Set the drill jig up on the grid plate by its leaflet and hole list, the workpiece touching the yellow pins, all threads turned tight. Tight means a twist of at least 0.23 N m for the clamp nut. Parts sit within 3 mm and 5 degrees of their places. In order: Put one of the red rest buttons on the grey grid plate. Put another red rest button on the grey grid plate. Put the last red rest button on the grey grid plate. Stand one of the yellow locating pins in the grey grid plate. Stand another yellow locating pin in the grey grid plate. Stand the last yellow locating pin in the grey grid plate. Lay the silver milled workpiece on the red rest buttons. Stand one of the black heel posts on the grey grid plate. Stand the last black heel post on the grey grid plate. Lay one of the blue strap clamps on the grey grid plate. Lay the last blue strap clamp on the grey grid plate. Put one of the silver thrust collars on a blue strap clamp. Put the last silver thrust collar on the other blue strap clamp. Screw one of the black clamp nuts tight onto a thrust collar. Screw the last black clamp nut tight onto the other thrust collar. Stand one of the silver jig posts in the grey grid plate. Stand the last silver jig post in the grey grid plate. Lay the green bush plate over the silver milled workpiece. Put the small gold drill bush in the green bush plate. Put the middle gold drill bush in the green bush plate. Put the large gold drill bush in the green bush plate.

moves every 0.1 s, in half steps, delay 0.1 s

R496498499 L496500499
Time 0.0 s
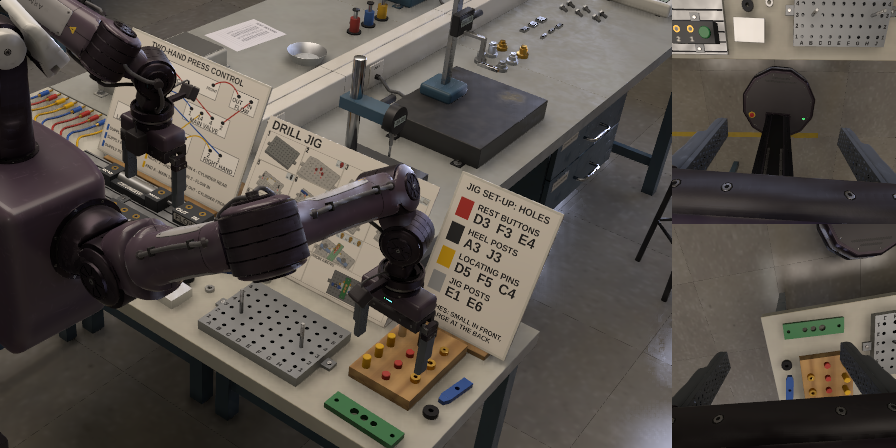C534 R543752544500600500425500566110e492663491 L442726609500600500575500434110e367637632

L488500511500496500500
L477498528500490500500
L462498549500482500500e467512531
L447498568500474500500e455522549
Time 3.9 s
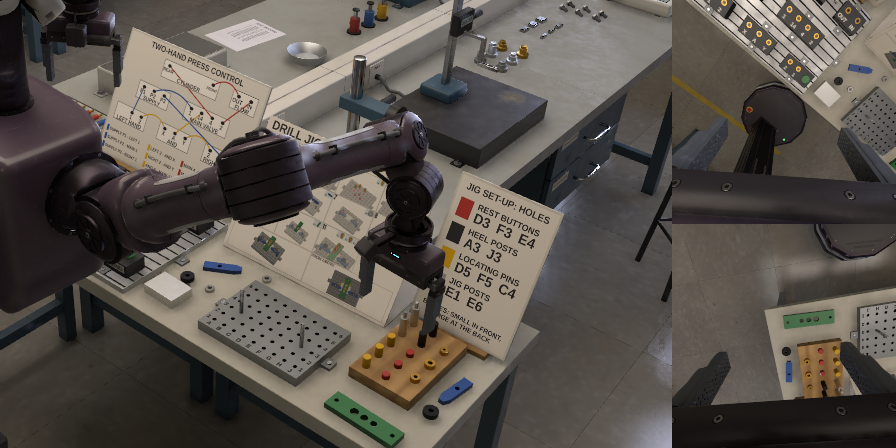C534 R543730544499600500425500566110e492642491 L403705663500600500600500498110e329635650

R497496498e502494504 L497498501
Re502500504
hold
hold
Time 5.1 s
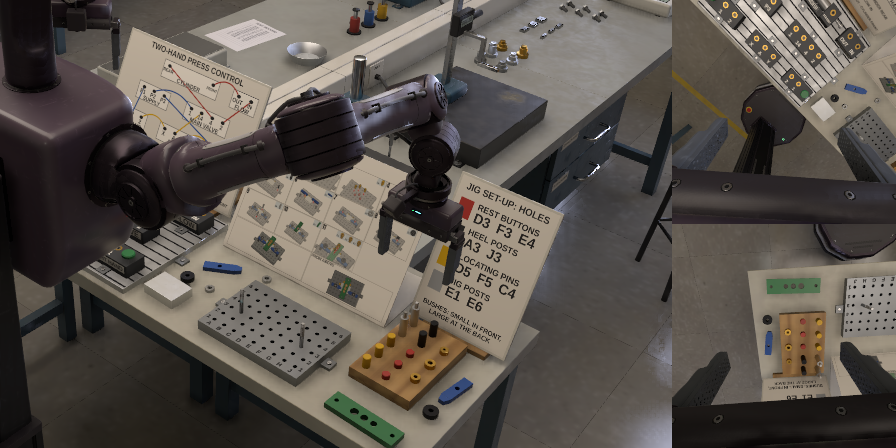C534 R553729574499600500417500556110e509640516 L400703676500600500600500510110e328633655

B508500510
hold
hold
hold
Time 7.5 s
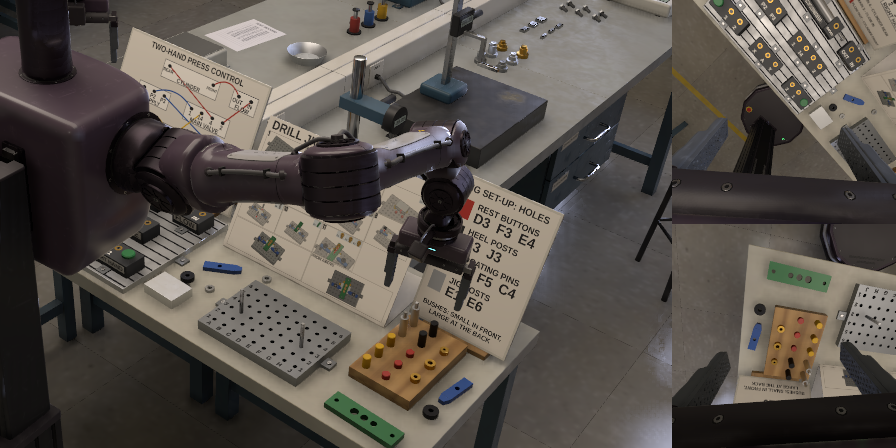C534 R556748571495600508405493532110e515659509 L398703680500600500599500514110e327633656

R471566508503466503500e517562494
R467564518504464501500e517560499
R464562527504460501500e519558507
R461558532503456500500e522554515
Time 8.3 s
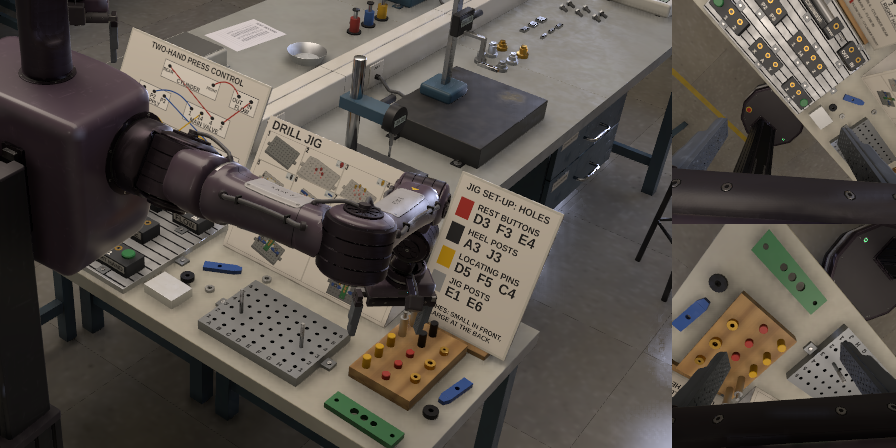C534 R543775582489599508405492469110e523681515 L398703680500600500599500514110e327633656

R477526533500456492500
R483520530498458490500
R485514527498462490500e517518532
R491508522497466492500e515502533 Le503498503
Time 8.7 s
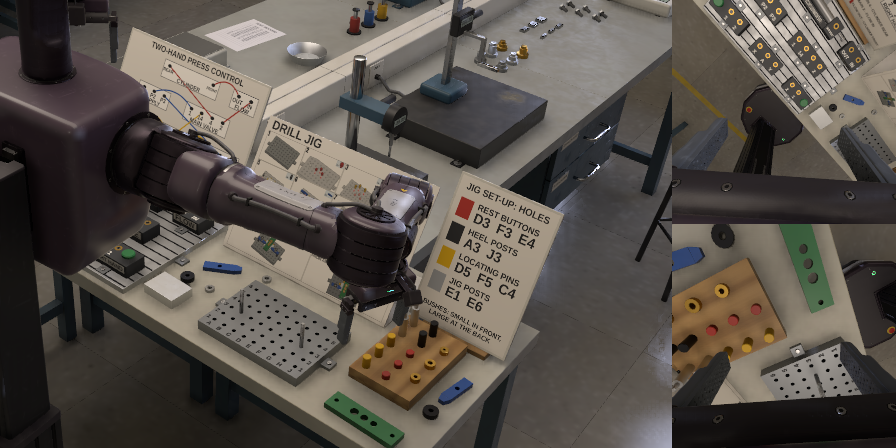C534 R539781589492600504418496442110e526685520 L398703680500600500599500514110e327633656

R493506516497470492500e515498528
R498502517497470492500e515496528
R499500513497476492500e511496524
R497500506497486494500
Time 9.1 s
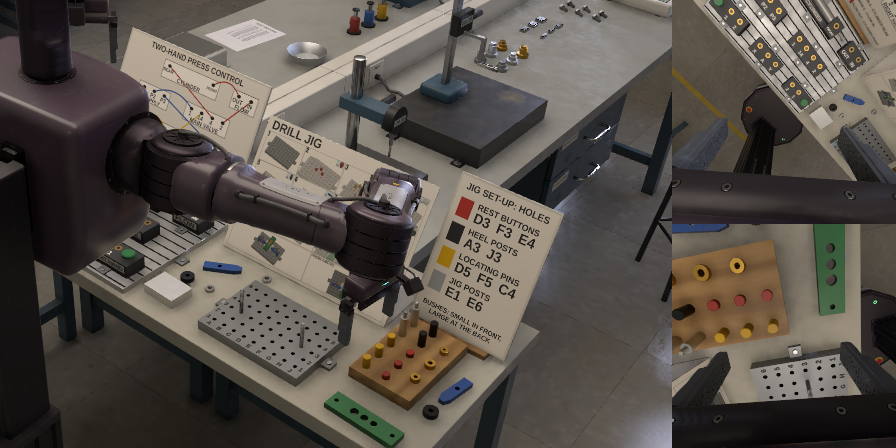C534 R538782594497600501434499425110e529685525 L398703680500600500599500514110e327633656

R499500501500492497500
hold
R497498500500500500500
R497498500
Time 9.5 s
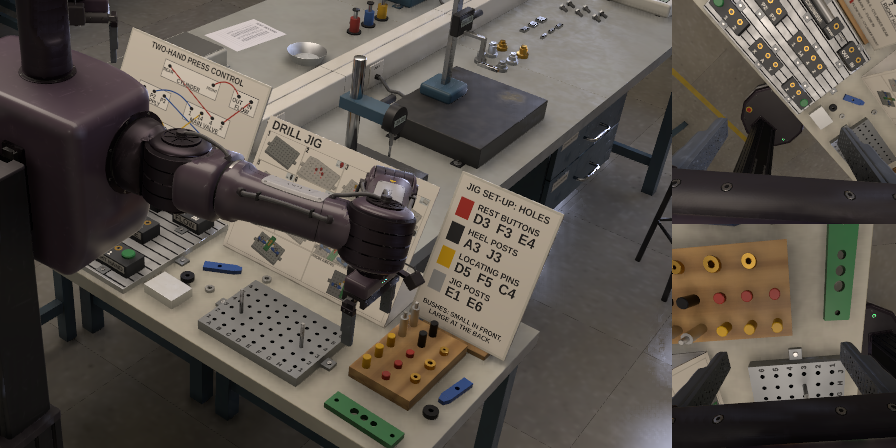C534 R538783594500600500440500420110e530685527 L398703680500600500599500514110e326633656

hold
hold
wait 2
R496496499
hold
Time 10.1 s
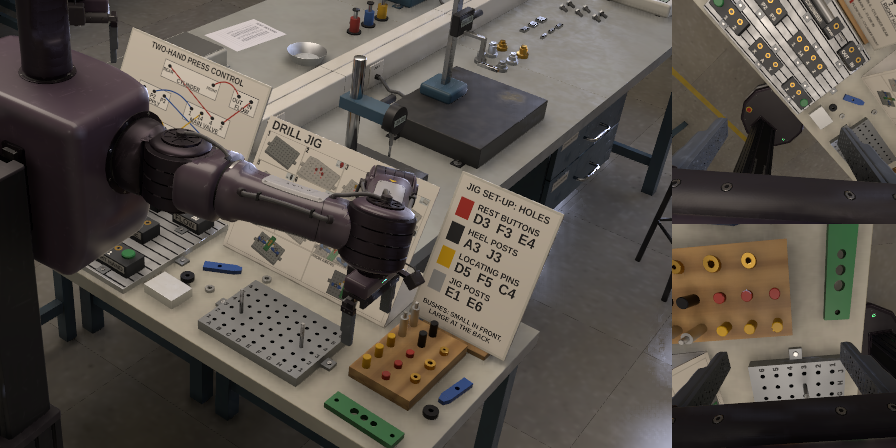C534 R538783595500600500440500420110e530685527 L398703680500600500599500514110e327633656

hold
R524516487
R547536473500500500460
R549556472500500500460
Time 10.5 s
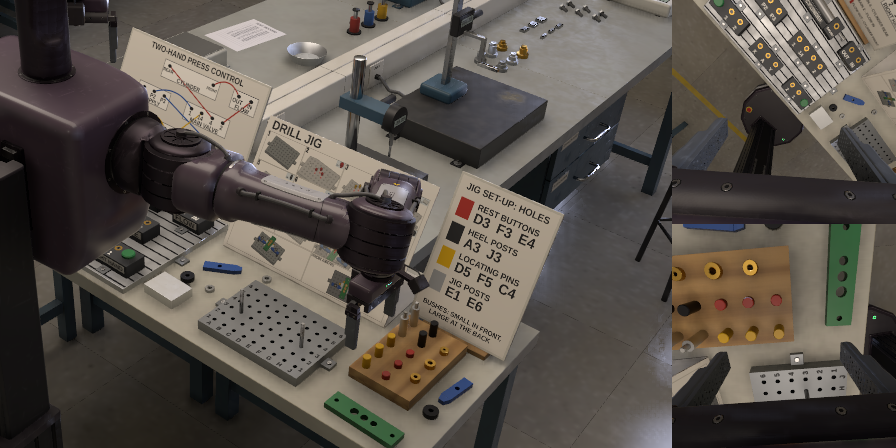C534 R543787592500600500440500420110e529686527 L398703680500600500599500514110e326633656

R540568478500500500460
R524562487
R507544496
R499522499501500499460
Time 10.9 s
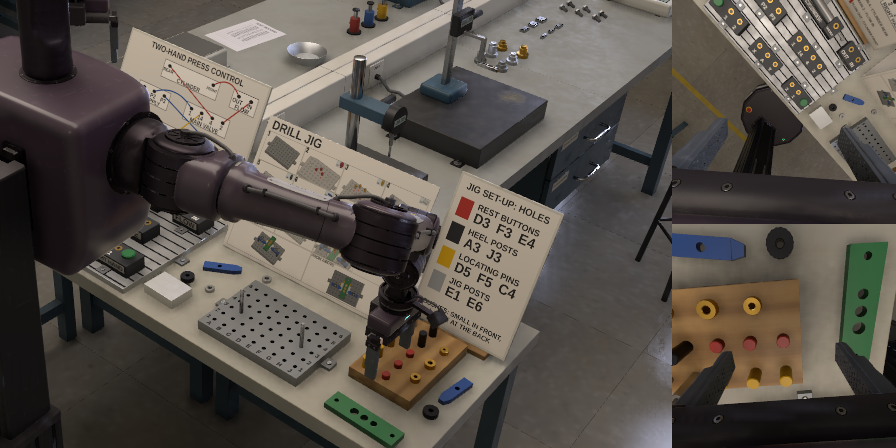C534 R549800589499600500440499420086e531688531 L398703680500600500599500514110e326633656

R499504499501500499460
R499498499501500499460
R497498500500500500471
hold
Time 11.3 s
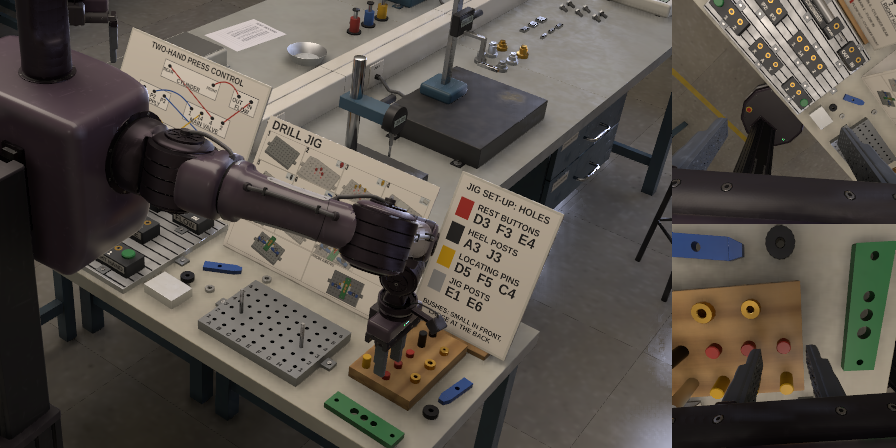C534 R549801589500600500440500420035e531689531 L398703680500600500599500514110e326633656

hold
hold
hold
hold
R499516499
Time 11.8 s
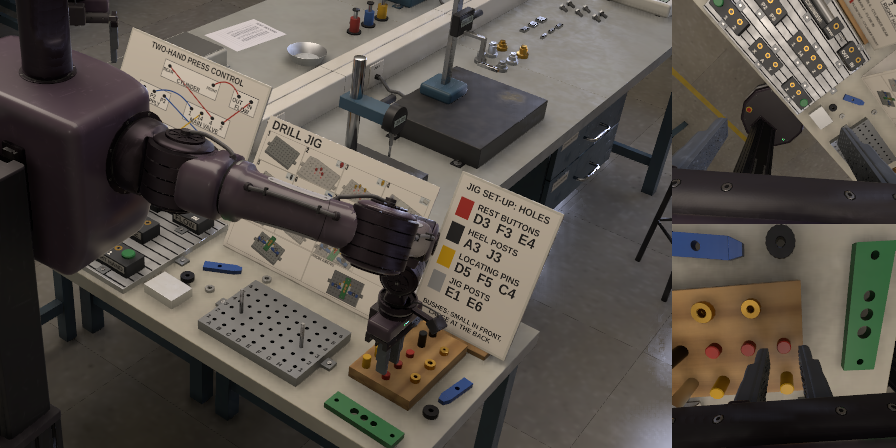C534 R549801589499600500440499420028e531689531 L398703680500600500599500514110e326633656

R499532499e506506522
R499528499e505504518
R499512499e503502511
R497504497
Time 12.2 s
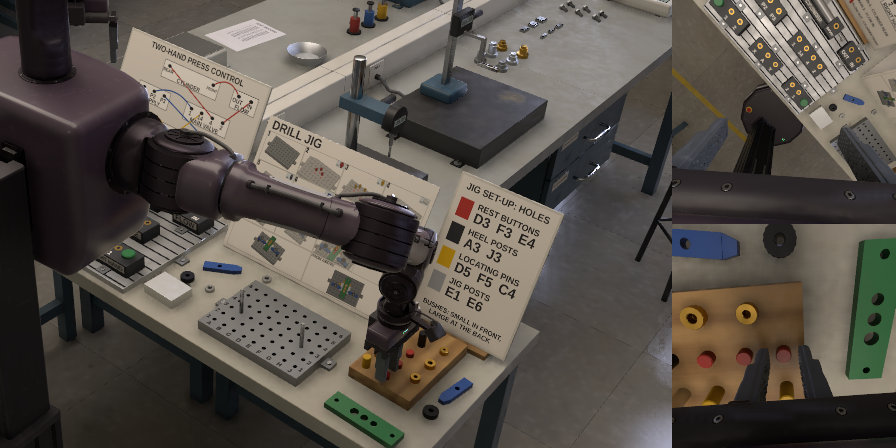C534 R550806589499600500440500420028e531690534 L398703680500600500599500514110e326633656

hold
hold
R497498497501500499479
hold
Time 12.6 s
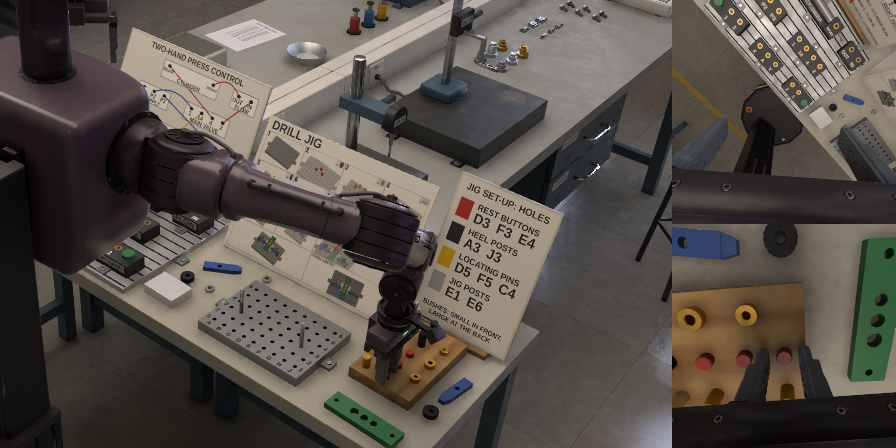C534 R550807589499600500440500420028e531690534 L398703680500600500599500514110e326633656

hold
hold
hold
hold
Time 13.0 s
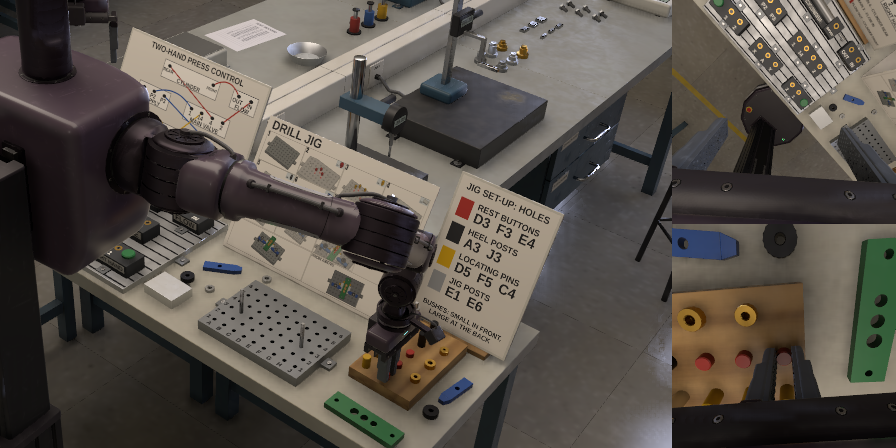C534 R550807589500600501440500420014e531690534 L398703680500600500599500514110e326633656

R497494500
R497478500
R494458500
R479440508
R459434517
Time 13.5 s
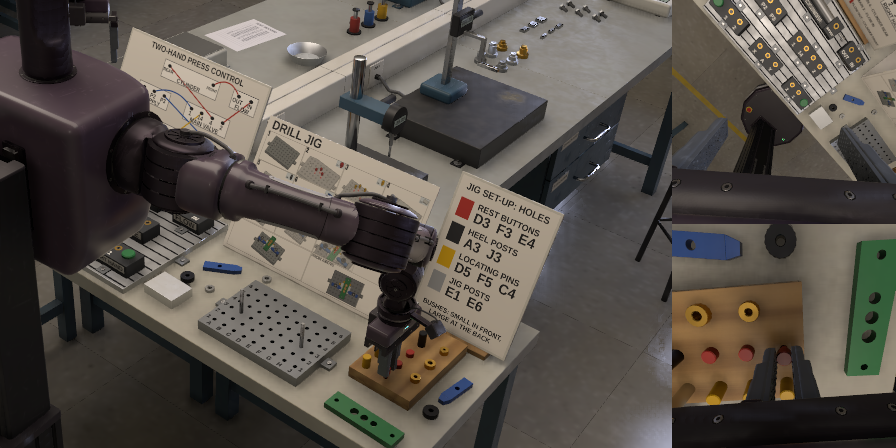C534 R549802589500600501440500420014e531688531 L398703680500600500599500514110e326633656

R436446533
R415462544497500500500
R405470548
R404474550
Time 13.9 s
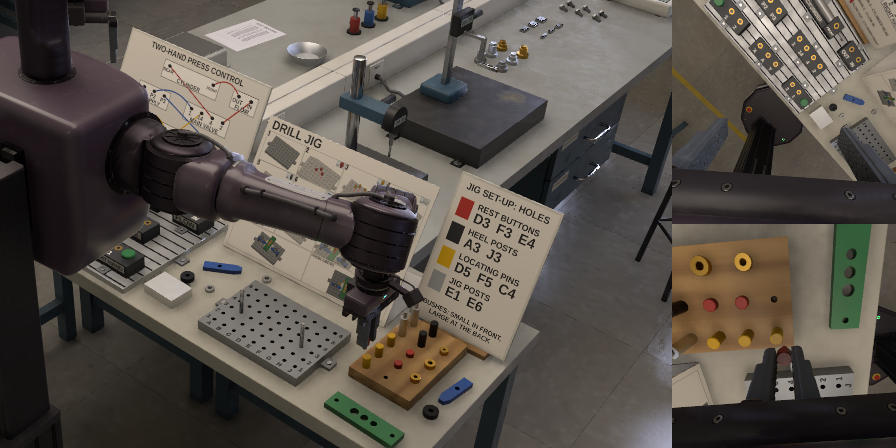C534 R536791595500600500440500420014e531687531 L398703679500600500599500514110e327633656

R402476548e514500555
R401478547e515500563
R405490545e511508576
R408510542e508514582
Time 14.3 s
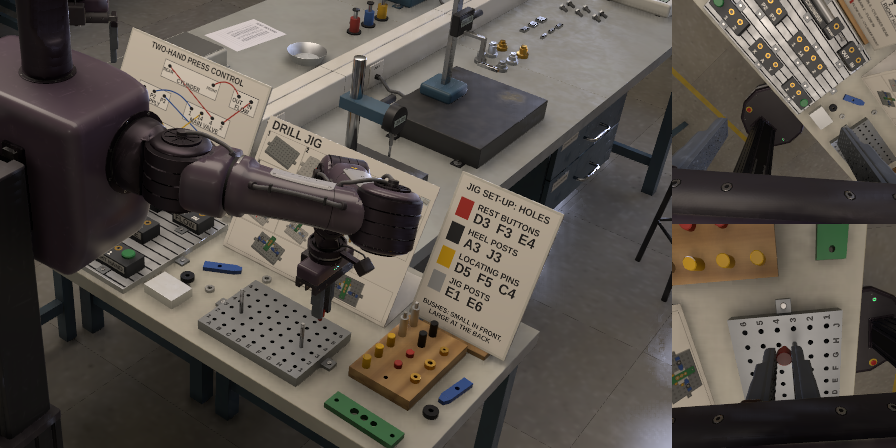C534 R515785607500600500440500420014e533687542 L398703680500600500599500514110e327633656

R432546532
R460576520
R483572506
R496550499
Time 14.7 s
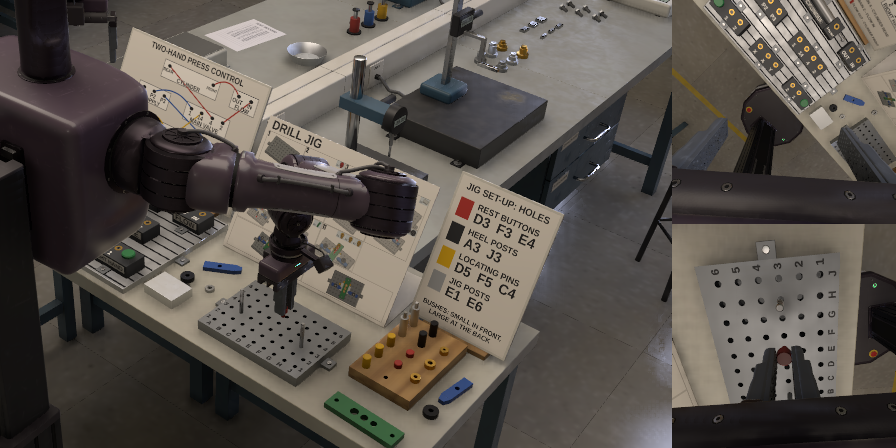C534 R500795614500600499440499420014e534693558 L398704680500600500599500514110e326633656

R500526497
hold
hold
hold
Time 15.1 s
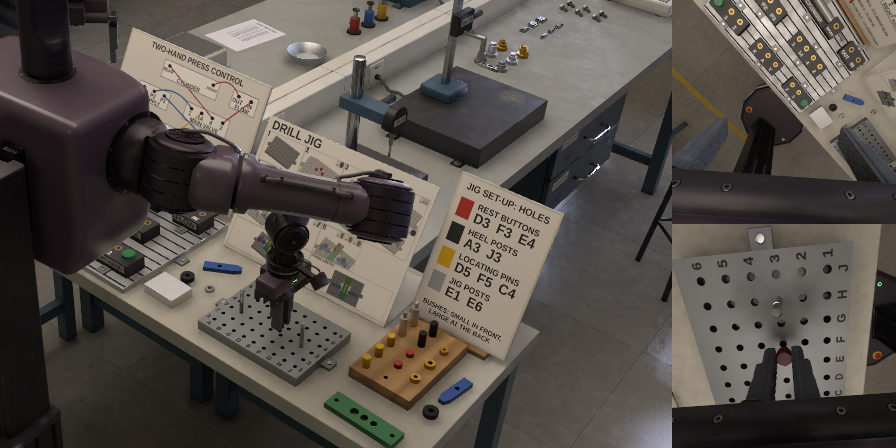C534 R500802614500600500440500420014e533696559 L398703680500600500599500514110e326633656

hold
hold
R501498499
hold
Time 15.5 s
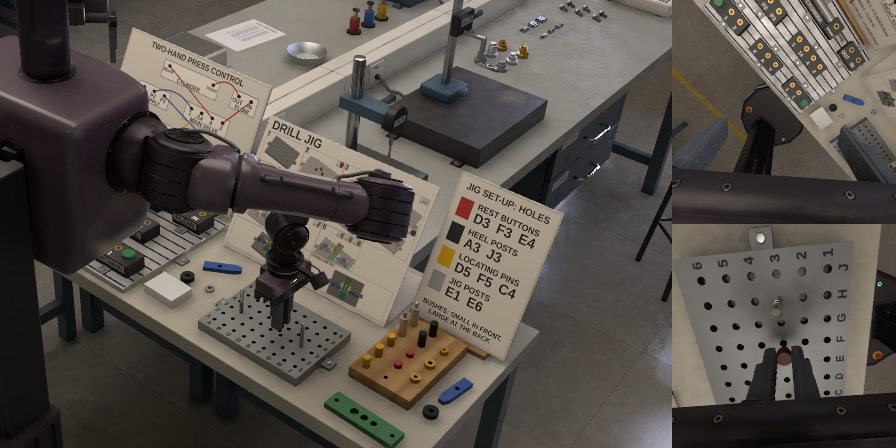C534 R500802615500600500440500420014e533696559 L398703680500600500599500514110e326633656

hold
hold
R500504497
R503510497
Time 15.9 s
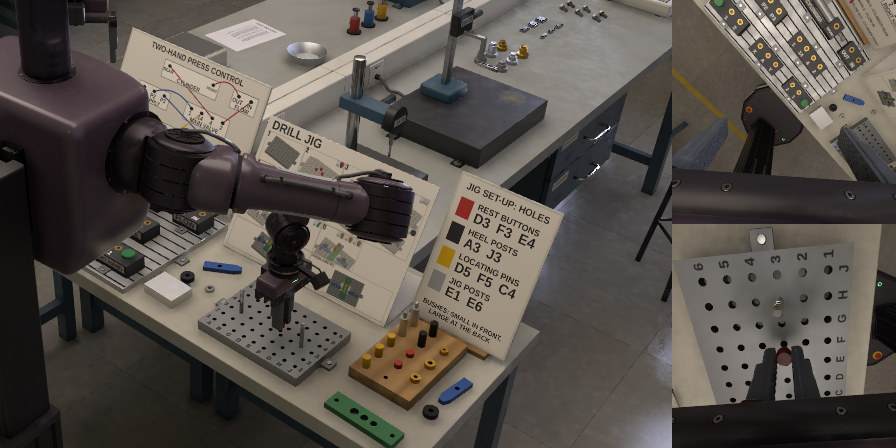C534 R500802614500600500440500420014e533696559 L398703680500600500599500514110e326633656

R501510499
R499508499
R499508499
R499510499
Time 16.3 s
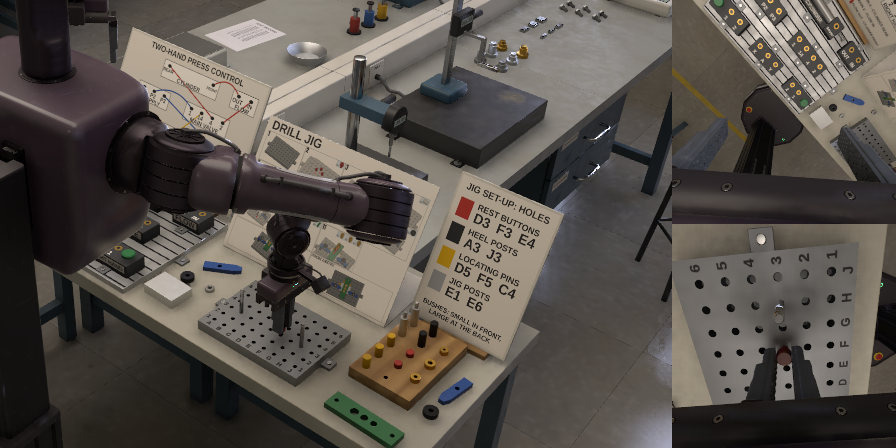C534 R500804614500600499440499420014e533697560 L398703680500600500599500514110e326633656

R499516499
R499516499
R500510497
hold
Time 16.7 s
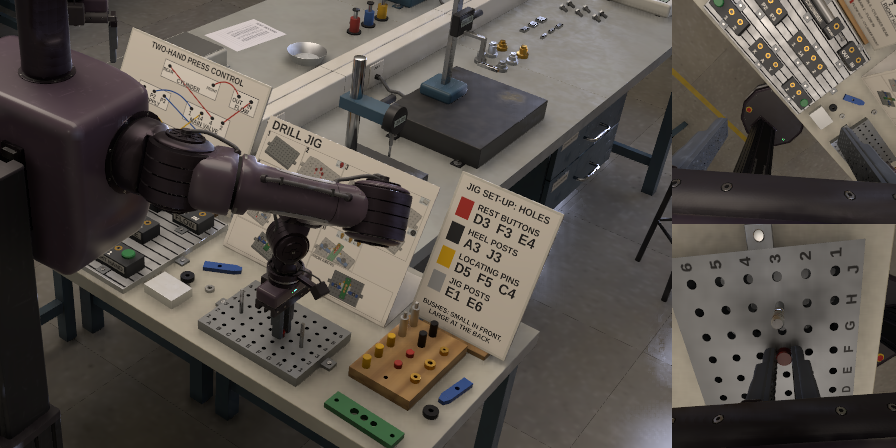C534 R500808614500600499440499420014e533698560 L398703680500600500599500514110e326633656

hold
R500502497500500500511
hold
hold
hold
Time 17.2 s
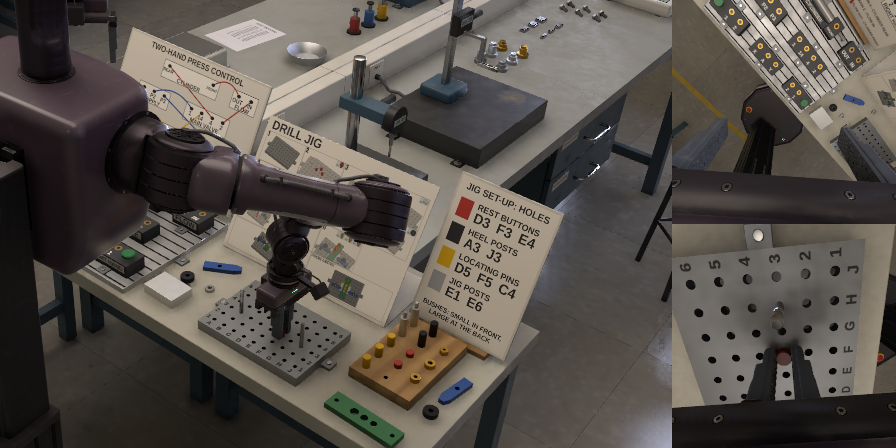C534 R500808614500600500440499420014e533699560 L398703680500600500599500514110e326633656

hold
hold
R499490499
R499478499
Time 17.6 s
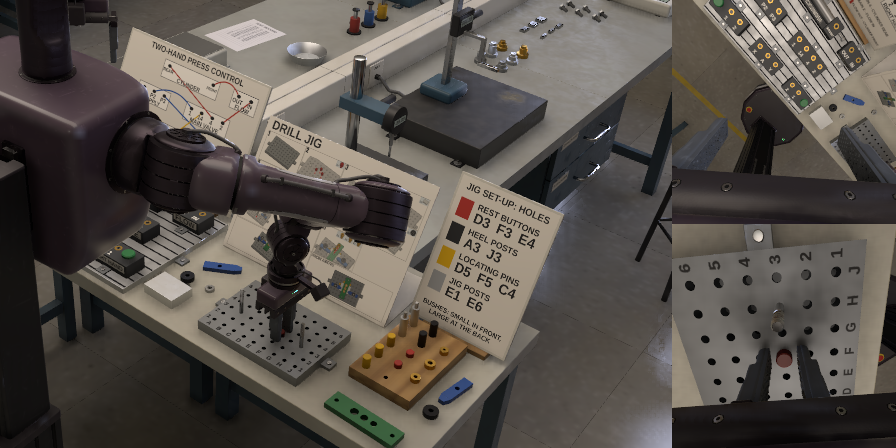C534 R500808614500600499440499420025e533699560 L398703680500600500599500514110e326633656

R501458499
R506434497e507468487
R524426492500500500503e508462471
R552434483e506466450
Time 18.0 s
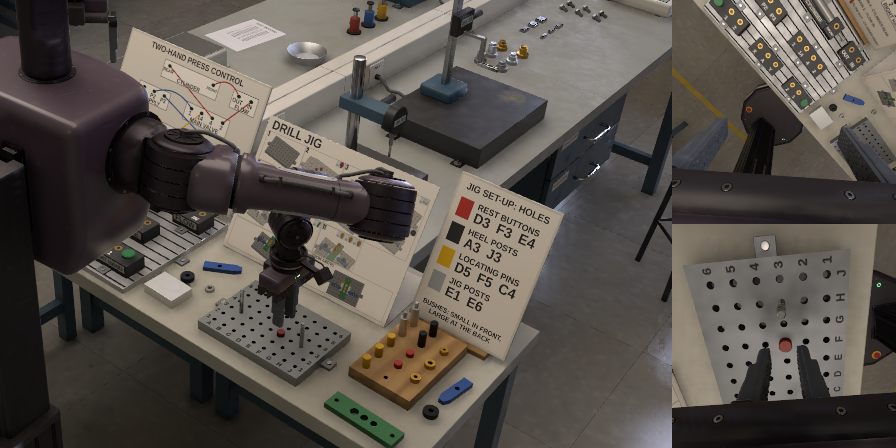C534 R502797614500600500440500420025e534694558 L398704680500600500599500514110e326633656

R577458474e502472439
R591488467e498480446
R598508466e496492452
R601514466e495498462
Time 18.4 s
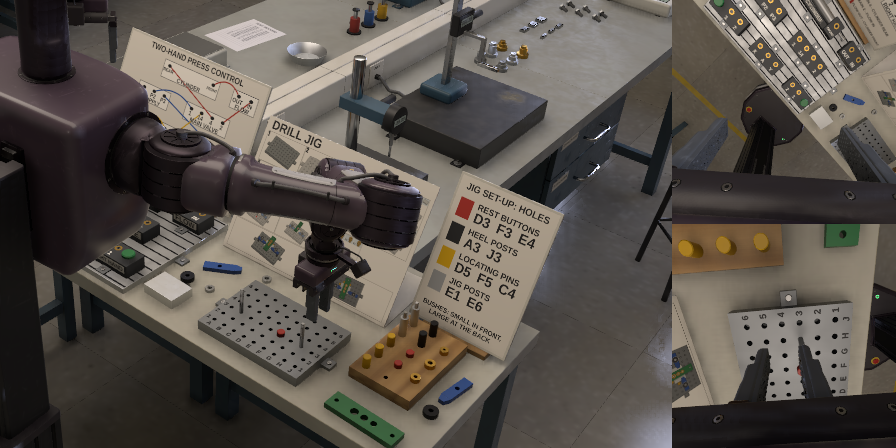C534 R519790608500600500440499420028e534688545 L398703680500600500599500514110e326633656

R599514467e495500473
R598514469e497500483
R595518469e498500493
R592520469e500504503
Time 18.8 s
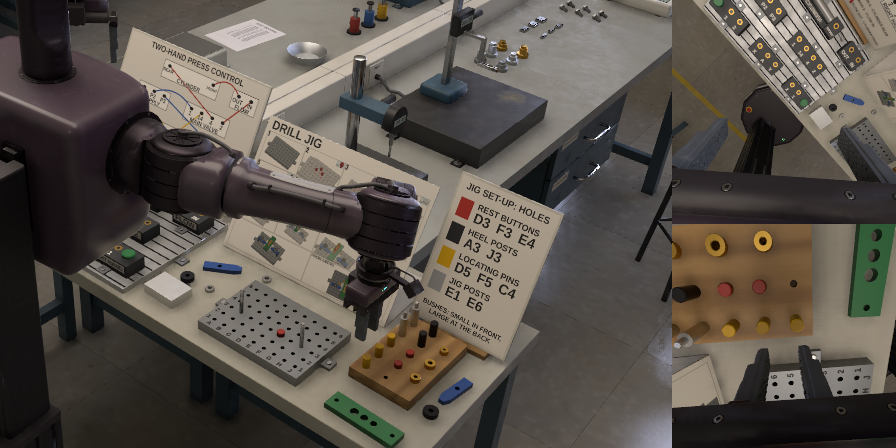C534 R542794601499600500440499420028e533688538 L398703680500600500599500514110e326633656

R571526474e502506510
R541534486e503508520
R517526497
R503510497
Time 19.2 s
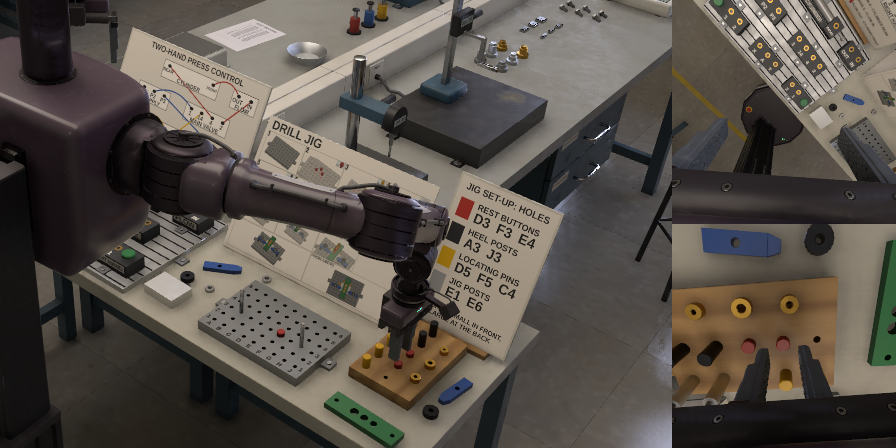C534 R556801597499600500440499420028e533689540 L398703680500600500599500514110e326633656

hold
R496498499
hold
R497508500
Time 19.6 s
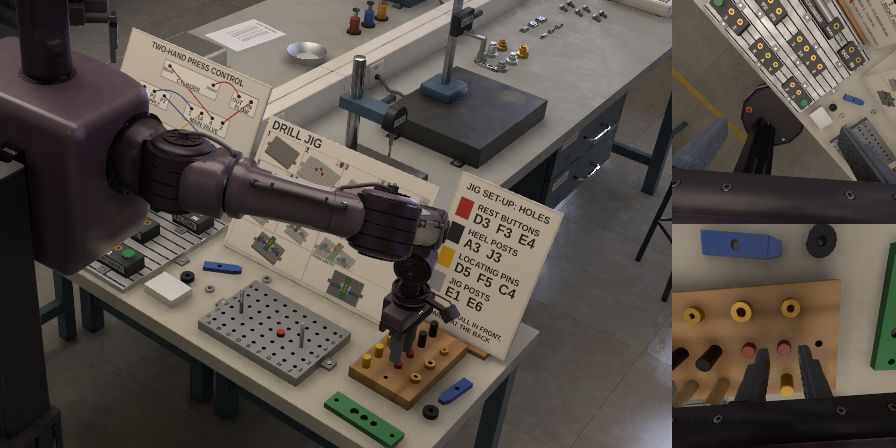C534 R556801597500600500440499420028e533689540 L398703680500600500599500514110e326633656

R494526500
R493532499
R496520499
R497506500
